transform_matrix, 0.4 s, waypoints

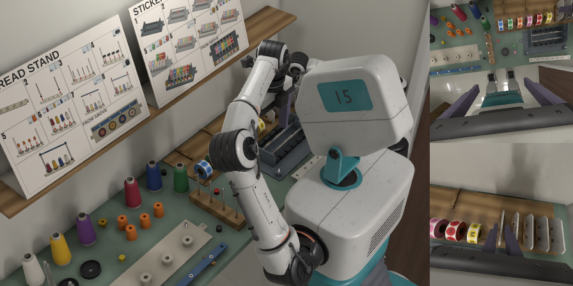R 592 -421 70, 47 0 -88, 0 -100 0, 19. L 304 -25 345, 0 0 -100, 0 -100 0, 128. Base. Camera -378 977 1382, 49 -57 -66, -77 -64 -2
right matrix: 0.885 -0.004 0.466 0.592 -0.005 -1.000 0.002 -0.421 0.466 -0.004 -0.885 0.070; gripper: 0.019
left matrix: 1.000 0.001 0.001 0.304 0.001 -1.000 -0.002 -0.025 0.001 0.002 -1.000 0.345; gripper: 0.128
base: 0.000 0.000 0.000

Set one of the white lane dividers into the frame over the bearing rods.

right matrix: 0.883 -0.003 0.468 0.603 -0.004 -1.000 0.001 -0.422 0.468 -0.003 -0.883 0.050
left matrix: 1.000 0.001 0.001 0.304 0.001 -1.000 -0.002 -0.026 0.001 0.002 -1.000 0.345
